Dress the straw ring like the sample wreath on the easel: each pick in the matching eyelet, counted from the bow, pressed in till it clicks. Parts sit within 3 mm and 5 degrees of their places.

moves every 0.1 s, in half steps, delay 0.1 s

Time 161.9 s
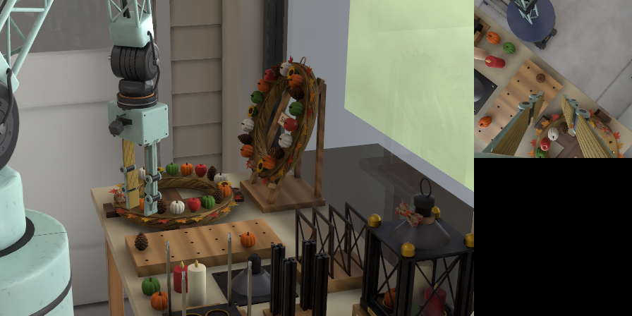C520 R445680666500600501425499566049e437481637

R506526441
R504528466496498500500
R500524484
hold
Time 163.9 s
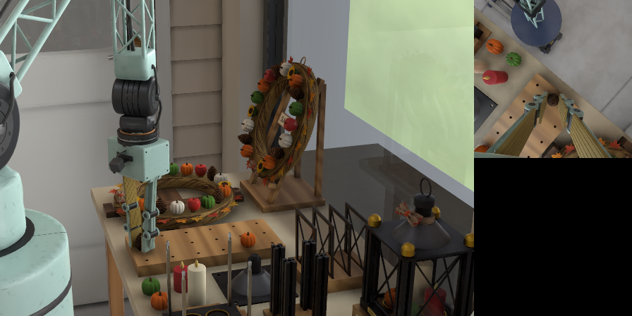C520 R446696655500600499424501565030e442494645

hold
R500484500
R500462500
R498432505
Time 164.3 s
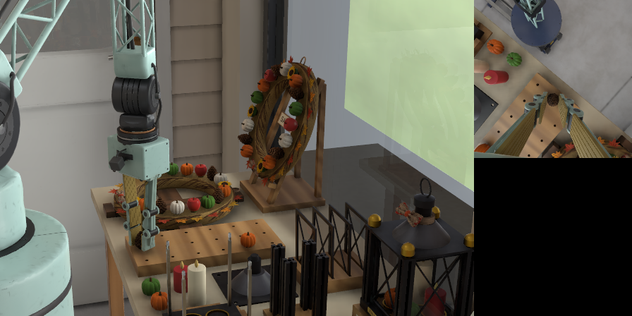C520 R446693655500600499424501565030e442491643

R497414515500498500500
R494418538498496501500
R491436565498494501500
R486468588498494501500
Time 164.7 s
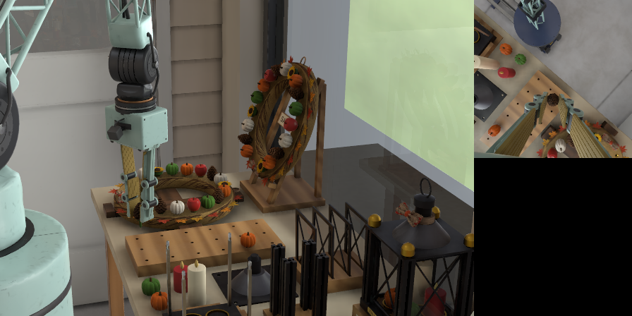C520 R445676663500600499422500563030e436478634

R483490604500494500500
R481502609502494499500
R481502609504494500500
R480500608505494502500
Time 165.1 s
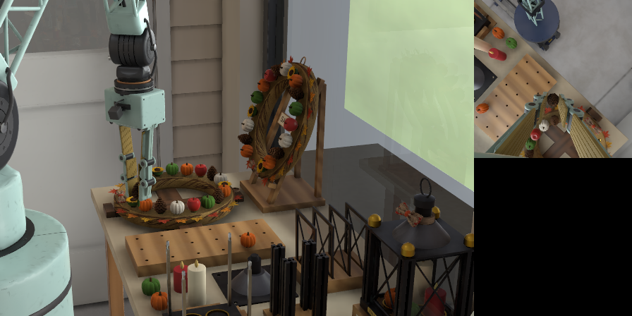C520 R441675685500600497420502559030e429483640

R483502608505494502500
R481504609504494500500
R480504608504494500500
R483502608504494500500
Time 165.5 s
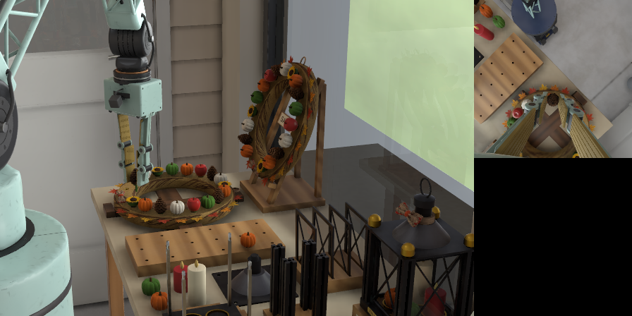C520 R437675708500600497417502556030e425491648

R483502608505494502500
R483502608505494502500
R482504607504494500500
R482508602504494500500
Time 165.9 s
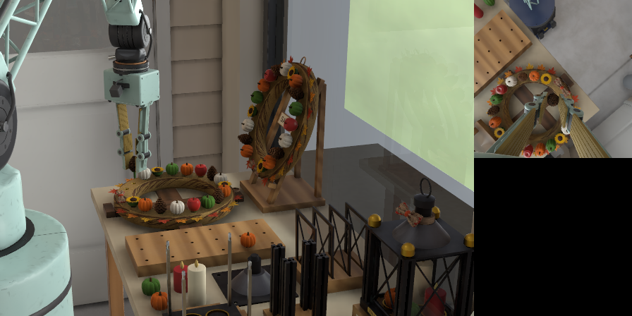C520 R434675731500600497415502552030e421503656

R482514595506494499500
R488520576507494501500
R492526555
R495526532
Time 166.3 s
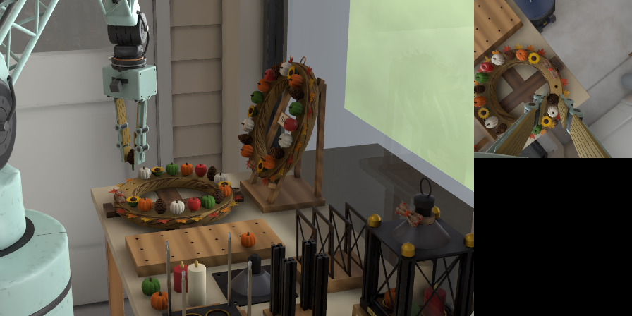C520 R431679748500600498413501549030e419516662

R497522515
R500512504
hold
hold
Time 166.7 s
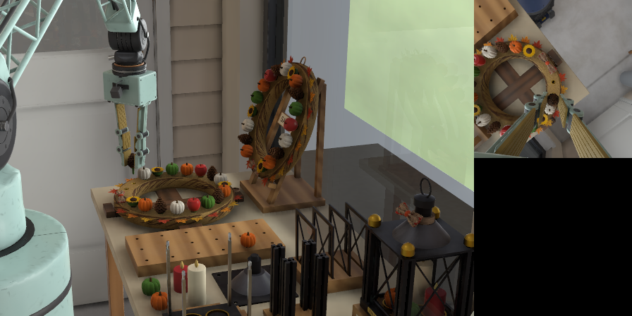C520 R430682750500600500413500549030e419518663

hold
R498516501
R499530503
R499538503
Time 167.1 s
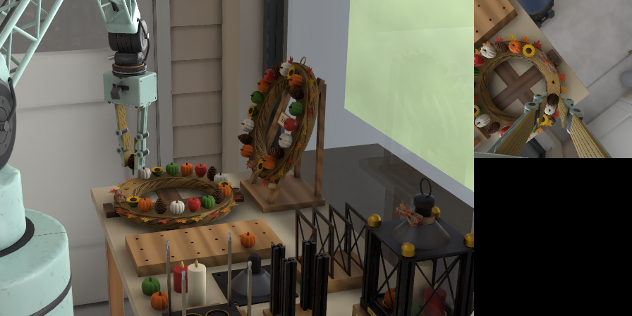C520 R430685750500600499413500549030e419520664

R500534500
R500532500
R500530500
R500524500
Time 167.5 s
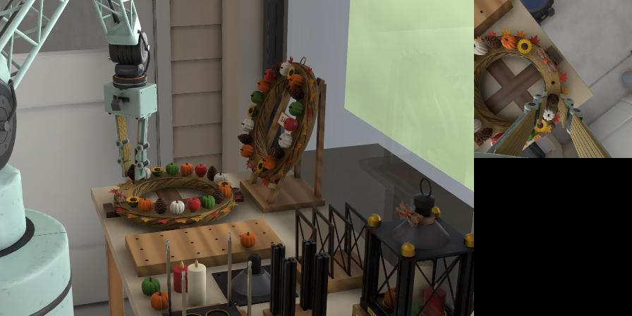C520 R430691750500600499413500549030e419525666

R500524500500498500500
R502522499
R501518497
R501520497
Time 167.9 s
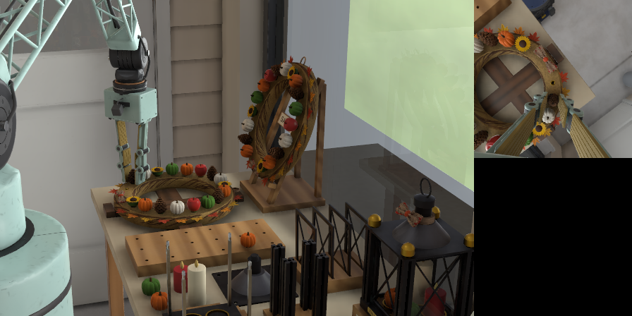C520 R430694751500600500412500548030e419527667

hold
hold
R501514497
R501510497499500498519
R501508497
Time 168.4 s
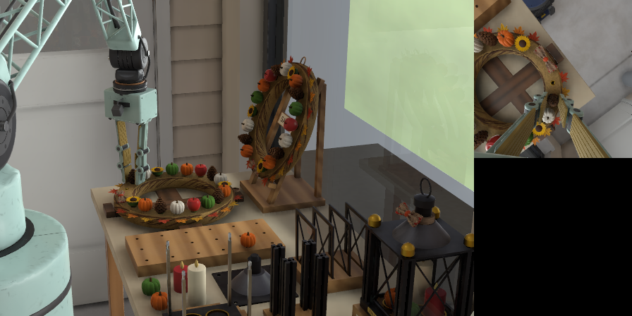C520 R430694751500600500412500548029e419527667

hold
hold
hold
hold
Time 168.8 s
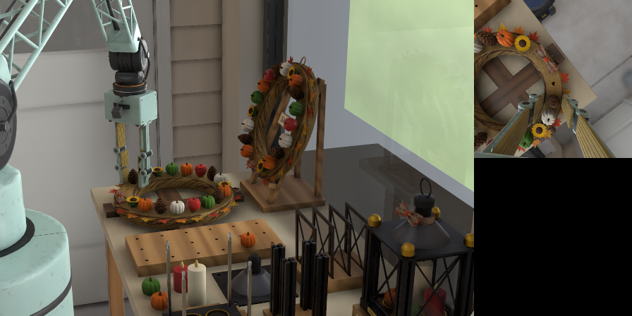C520 R430695750500600499412501548049e419528667

hold
hold
R500480500
R502458499
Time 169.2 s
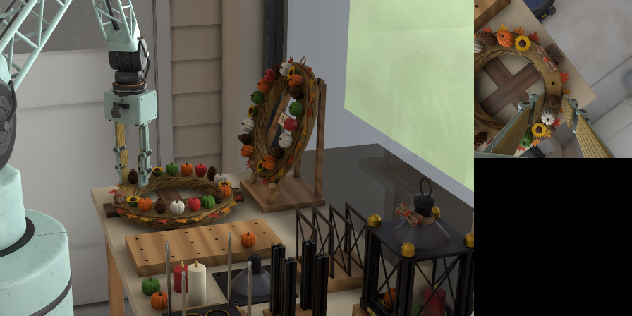C520 R430694750500600499412501548049e419526667

R508440491
R519440478
R541454454
R561472429
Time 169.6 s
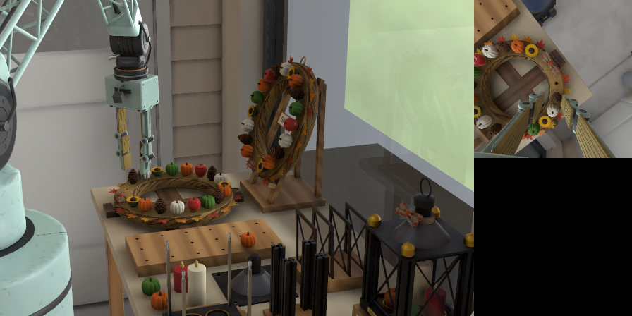C520 R434682745501600500412500548049e421515662

R573490418
R575494414
R574498412
R574500412
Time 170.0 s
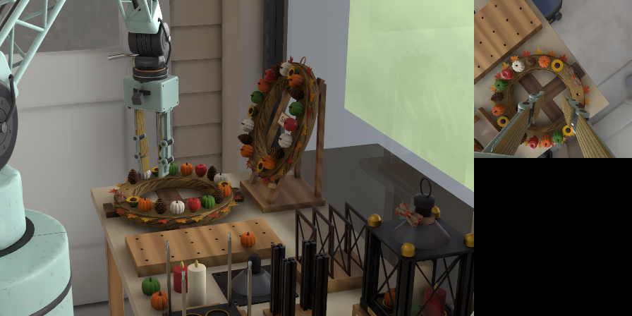C520 R450680727500600501412500548049e433504654

R575500414
R575500414
R575500414
R574500412
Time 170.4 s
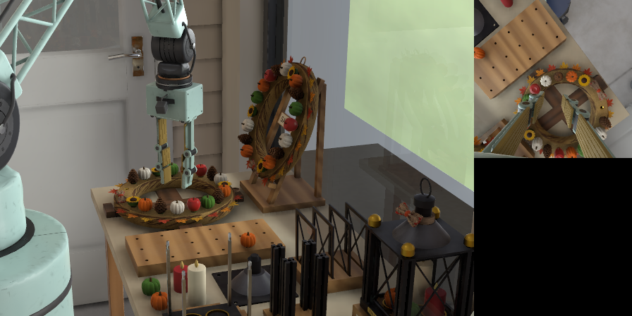C520 R466680708500600501412499548049e445497646

R575500414
R575498414
R574498415
R574500415
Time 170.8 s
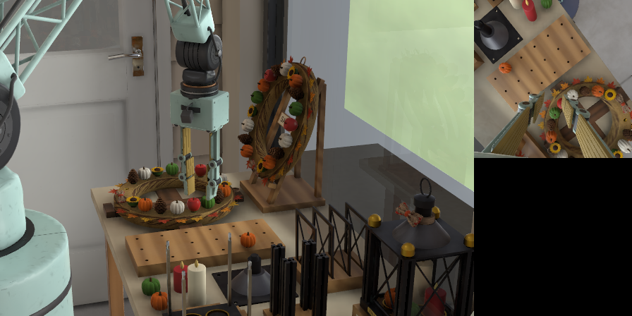C520 R482680690500600501412499548049e458492637

R575500414
R575500414
R572504416
R566510421
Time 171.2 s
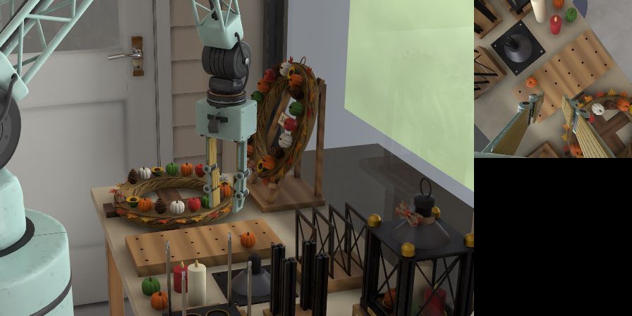C520 R498680671500600501412499548049e471489627

R554518437
R541526454
R524528473
R511524487
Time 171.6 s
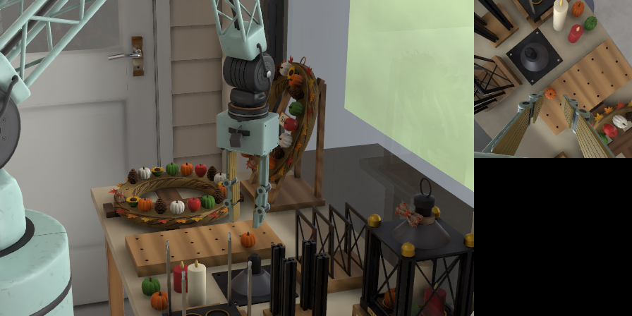C520 R507685660499600500412499548049e480492623

hold
hold
R500500500
hold
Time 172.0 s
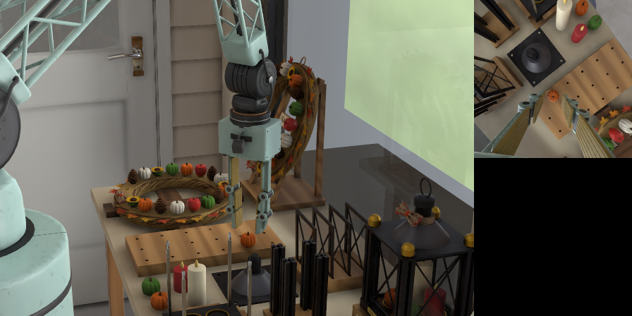C520 R508686660500600499412500548049e480493624

hold
hold
R500514500
R498530501
